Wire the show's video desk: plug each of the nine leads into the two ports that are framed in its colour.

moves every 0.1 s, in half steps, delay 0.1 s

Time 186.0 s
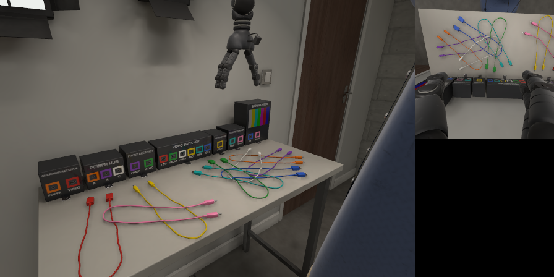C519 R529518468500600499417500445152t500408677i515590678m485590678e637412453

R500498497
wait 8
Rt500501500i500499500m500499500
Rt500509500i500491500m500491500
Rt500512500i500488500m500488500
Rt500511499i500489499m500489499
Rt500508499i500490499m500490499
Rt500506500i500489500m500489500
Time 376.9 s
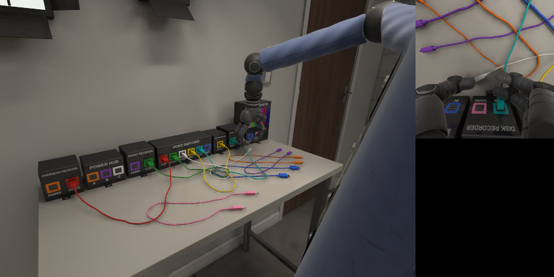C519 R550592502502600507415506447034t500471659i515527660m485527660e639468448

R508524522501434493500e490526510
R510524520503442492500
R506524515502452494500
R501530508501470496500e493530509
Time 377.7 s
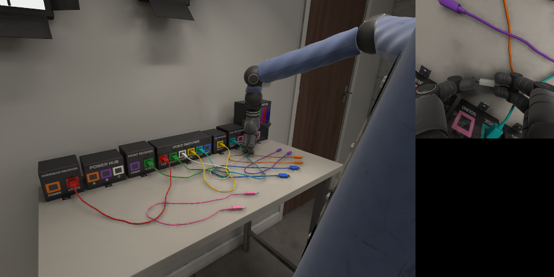C519 R554604507504600509457510410034t500471659i515527660m485527660e638477450

R536498477
R533498480
R531494483t500505500i500496500m500496500
R519478489500502500500t500506500i500495500m500495500
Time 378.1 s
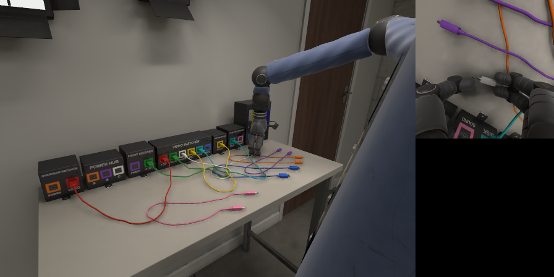C519 R561604503504599509456510411033t500471659i515527660m485527660e646478448

R505460494500508500500i500495500m500495500
R490460497499526504500t500502499i500498499m500498499
R482474496498544506500t500508496i500494497m500494497e492500504
R481484498498556509500t500501500i500499500m500499500e495504503
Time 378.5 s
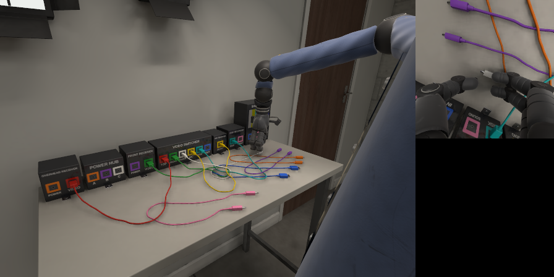C519 R562598502503600509445509417022t500477658i515522659m485522660e650477446

R480486497500560510500t500502499i500497499m500496499e498510503
R482488496501560511500t500496502i500502502m500502502e504514501
R481486495501556511500e506508499
R482486496503550510500m500502501
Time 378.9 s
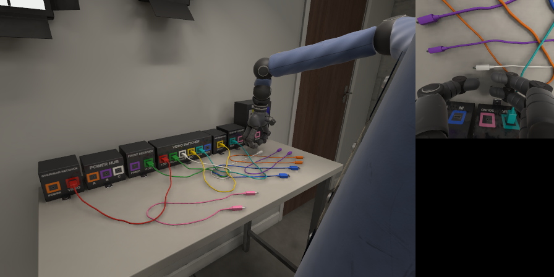C519 R558596502500600508415504448019t500478658i515520659m485520660e650478446

R485488496502542507500
R490490497502530504500
R492494497502520504500
hold
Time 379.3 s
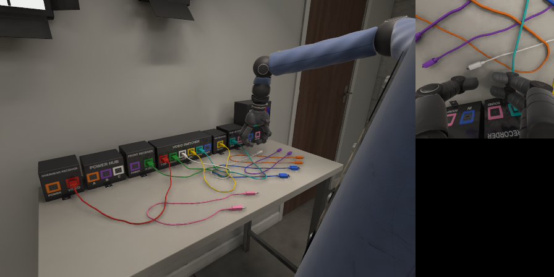C519 R555595502498599510404500473022t500477658i515521660m485521660e650479446

hold
R500496497500500500500
hold
R500492497
R500474497
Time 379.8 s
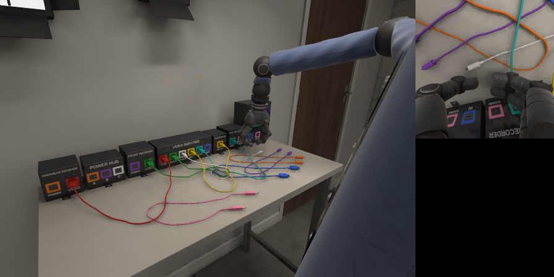C519 R555595502497599510403500476022t500477658i515521660m485521660e651479446

R501456496500504500500
R502450494500520500500
R505458494500540500500e496486499
R508476493498554499500
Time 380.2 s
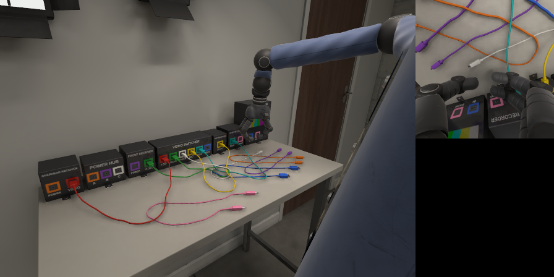C519 R555587502498599511401499485022t500477658i515521660m485521660e652477445

R509490492498560499500e486496505
R509498492498562499500e482484504
R509496492500564500500e483480502
R509500489500564500500e486494505
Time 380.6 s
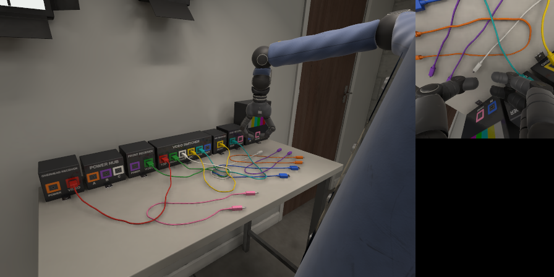C519 R558585501503599510404500529022t500477658i515521660m485521660e650474445

R511510489500560500500e489512507
R512522491500552500500e491520508
R512532491500544500500e498522506
R510536490500530500500
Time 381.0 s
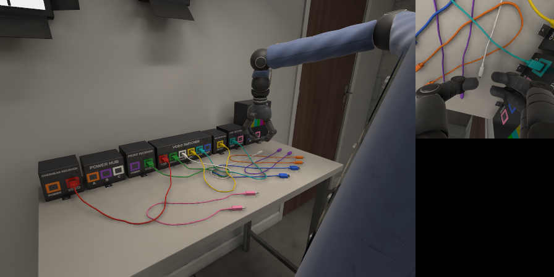C519 R560589499507599508424500565022t500477658i515521660m485521660e648474446

R509530492500518500500
R505518494500508500500
hold
hold
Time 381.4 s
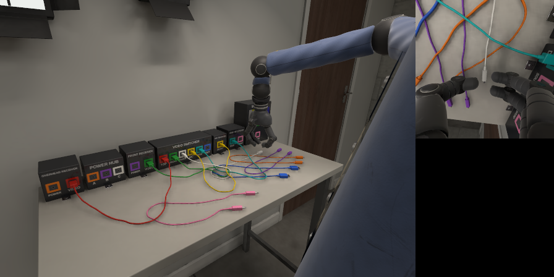C519 R562595498508599507433500574022t500477658i515521660m485521660e648478447

hold
R499514494
R499532494
R499542494
R498538496
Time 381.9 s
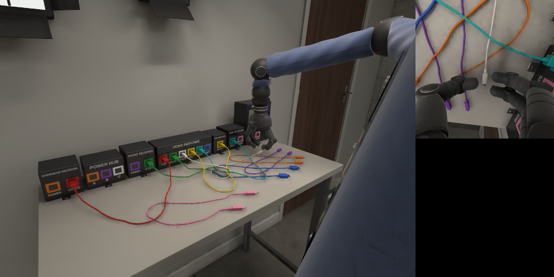C519 R561598498508599507433500574022t500477658i515521660m485521660e648479447

R498528496e491512505
R500518497
R500506497
hold
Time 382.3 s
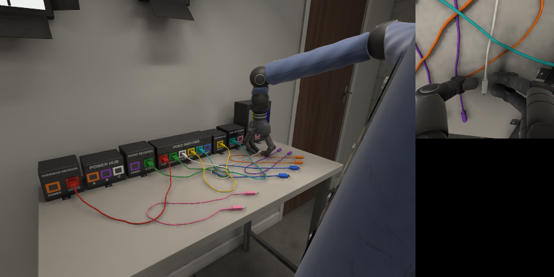C519 R561605498508599507432500574022t500477658i515521659m485521660e646482448

hold
Rt500505500i500497501m500496500
Rt500506500m500495500
Ri500497501m500495500
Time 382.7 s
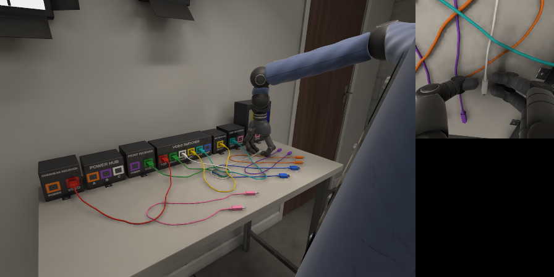C519 R561605498507600507433500574020t500478658i515520659m485521660e647482448

Rt500503501i500497502m500495500
Rt500502501i500497502m500495500
Rt500503501i500497502m500495500
Rt500498500i500497501m500500499
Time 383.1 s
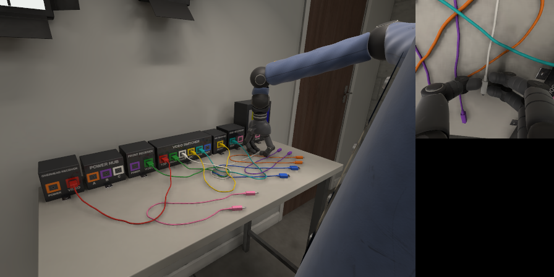C519 R561605498507600507433500574009t500484658i515516659m485515660e647482448

Ri500496501m500501499
Rt500507496i500495498m500492496
Rt500516491i500490495m500485493
Rt500522485i500486491m500481489
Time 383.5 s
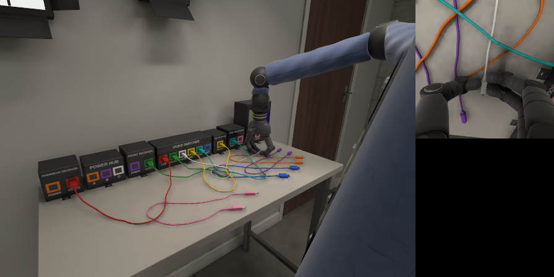C519 R561605498507600507433500574006t500483658i515512658m485513659e647482448

Rt500521487i500485492m500481490
Rt500521486
Rm500481489
Rt500521486i500485492m500480489
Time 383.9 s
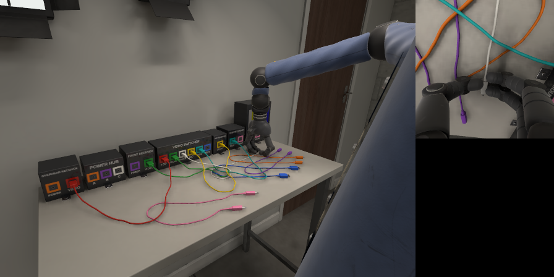C519 R561605498507599507433500574003t500486657i515511658m485512660e647482448

R500498497
R500488497
R500474497
R500456497
R501446496
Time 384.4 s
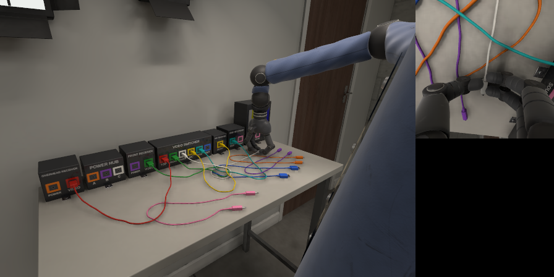C519 R561602498507599507432500574003t500486658i515511658m485512660e647481448

R500450497
R500460497e496486499
R498478499e492488501
Re493496502
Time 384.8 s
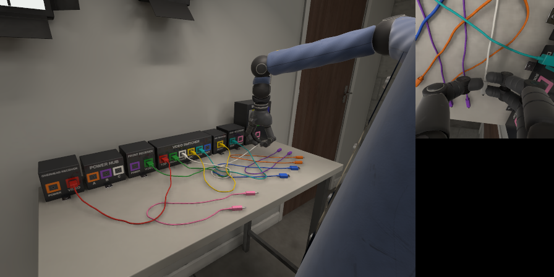C519 R561593498507599507432500574003t500486658i515511658m485512660e648478447

R500496497
hold
hold
hold
R484482488501492498500
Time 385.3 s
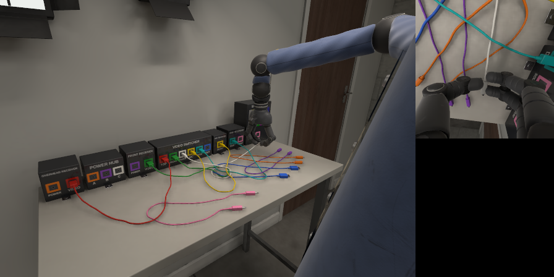C519 R561593498508599507432500574003t500486658i515511658m485512660e648477447

R466466476501484498500
R440446460500474500500
R422436447498468499500e458468508
R406434439498466499500e444460510
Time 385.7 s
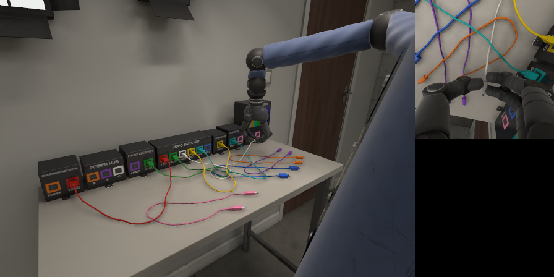C519 R552586492507599508423500563003t500486658i515511658m485512660e645474447

R398438435498466499500e436460511
R397442434499468502500e429440503
R398442435499468502500e419406490
R399442434497468500500e413410488
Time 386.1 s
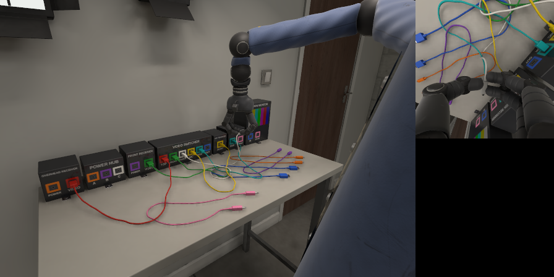C519 R531573479505599509410500543003t500486658i515511658m485512660e631463448

R396442431497468500500e417438493
R392454430497466500500e417464499
R392464430497464500500e414474499
R389474428497464500500e407480498
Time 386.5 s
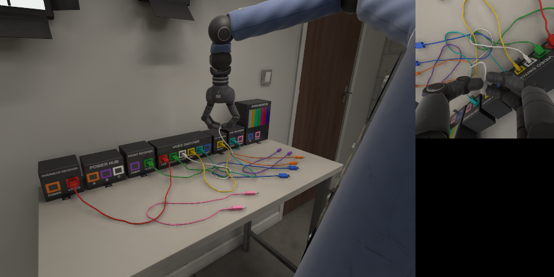C519 R509563465503600509402501520003t500486658i515511658m485512660e613447446

R387484427499464502500e404484496
R384498424499464502500t500522485i500484491m500479488e398492497
R386508426497464500500e394500496
R387522430497466500500e395508494
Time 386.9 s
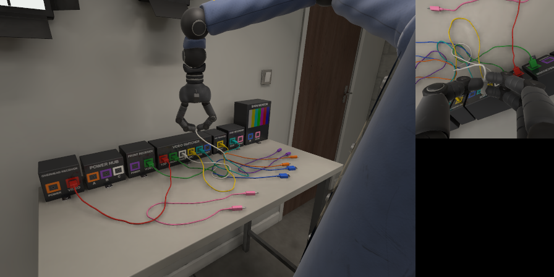C519 R485562450501600508400501493003t500486658i515510658m485512660e591442445

R389532431499466502500e394518493
R393544432499466502500e391526490
R395548433499466502500e393530487
R398552433499468502500e394534486
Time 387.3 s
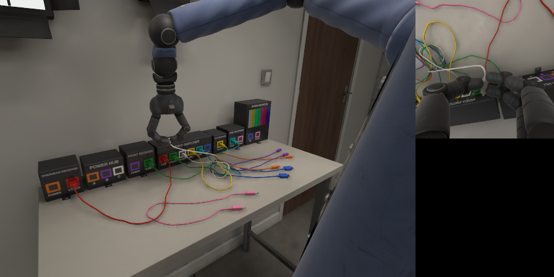C519 R462570436499600507405502468002t500486658i515510658m485512660e567444442

R398552435499468502500e399546487
R400554439499468502500e401556486
R404560445499470502500e404556480
R414560463500476503500
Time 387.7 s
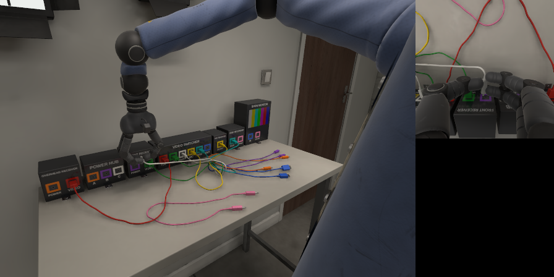C519 R441582423498600505415501447002t500486659i515510658m485512660e544452438

R430558486502484501500
R452548506502492501500
R472534513500496503500
R489518511
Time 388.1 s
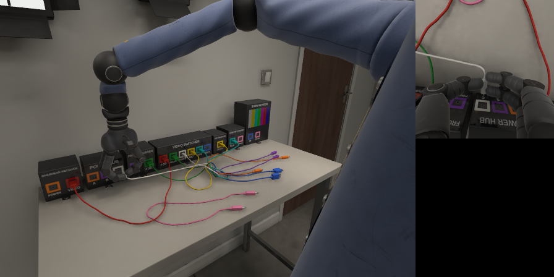C519 R428594421498600505421502438002t500486659i515510658m485512660e529462433

R498504503
hold
hold
R491496505502502501500
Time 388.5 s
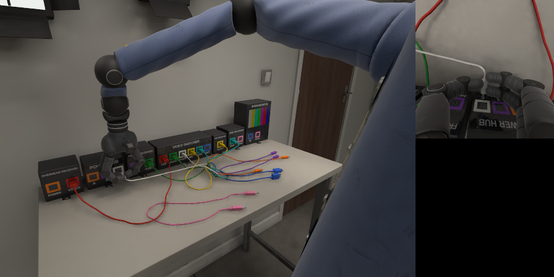C519 R427595422497600505422501438002t500486659i515510658m485512660e528464434

R483496515503504502500
R481496518505506504500
R481498518
R485498513503502502500e489502494
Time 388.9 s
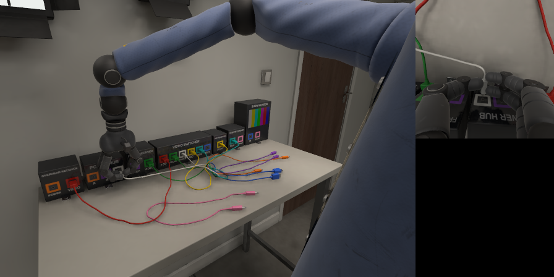C519 R424595426495600507420500440002t500486659i515510658m485512660e527464433

R489500511
R492498507
R496498505
hold
